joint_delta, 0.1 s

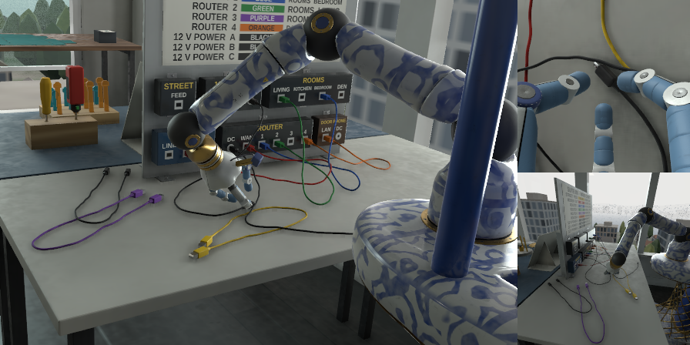R joints -24 65 34 82 108 -85 150, 511 224 837, 29 -64 -71, -31 63 -71, 30, tips 0 -23 147, 20 11 146, -20 12 147. Torso joints 540. Base. Camera -623 746 1315, 85 -42 -32, -42 -90 7

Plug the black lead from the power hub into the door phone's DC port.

R496512496491494506501501t500500500i500500501m500501500
